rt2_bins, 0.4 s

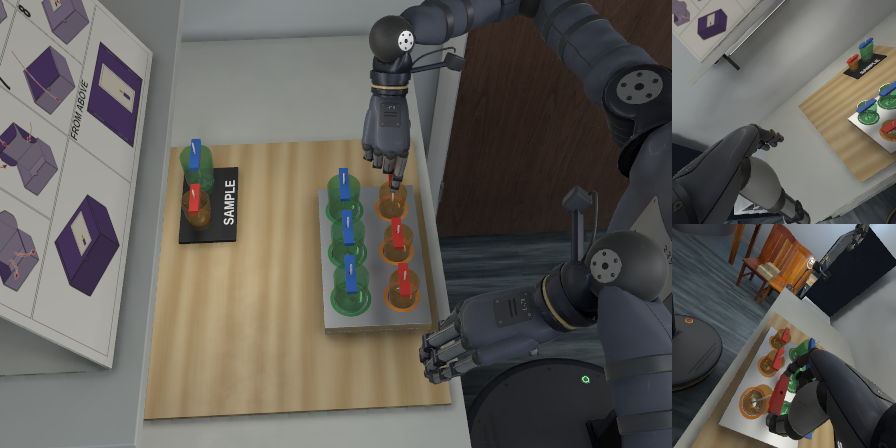R 422 -298 142, 1 -1 -100, 13 99 0, 37, tips 15 12 124, 15 83 125, 7 45 62, -10 43 56, -22 42 51. L 395 143 344, 0 0 -100, -100 9 0, 96, tips 15 12 123, 21 -106 124, 4 -106 125, -13 -107 122, -28 -104 102. Camera 595 517 1140, -5 -58 -81, -100 10 0

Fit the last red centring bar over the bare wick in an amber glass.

0 127 131 123 128 128 141 199 128 128 128 128 128 128 128 128 128 128 128 128 128 128 128 128 128 128 128 128 128 0 128 128 128 128 128 128 128 128 128 128 128 128 128 128 128
